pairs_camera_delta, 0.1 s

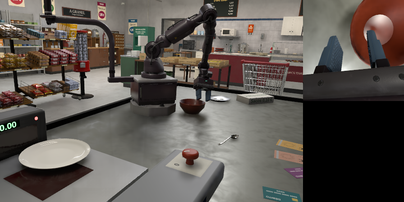R 274 -16 1295, -6 96 -28, -95 -14 -26, 42. Camera 360, 3 -97 -25

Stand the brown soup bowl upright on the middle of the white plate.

position x=-2 y=+24 z=-7 rotation rx=+0.0 ry=-0.2 rz=-0.1
